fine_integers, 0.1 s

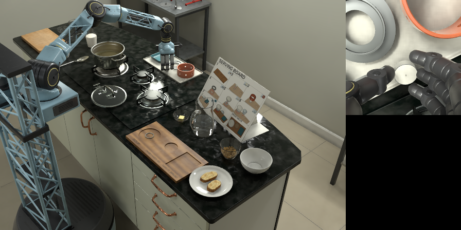R 918 21 37, -2 -3 -100, -62 -79 4, 32, tips 0 -25 175, 30 17 176, 0 31 179, -30 21 177. Base. Camera -680 -1660 1367, 56 57 -60, 71 -70 0
91804,2085,3650,29333,-10141,-77,3240,0,-2502,17480,3034,1716,17622,0,3068,17893,-3034,2065,17666,0,0,0

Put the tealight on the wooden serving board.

89086,-672,6031,29361,-10295,-22,1772,0,-2202,17380,3034,2016,17622,0,2068,17593,-3034,2265,17666,-3,0,-2
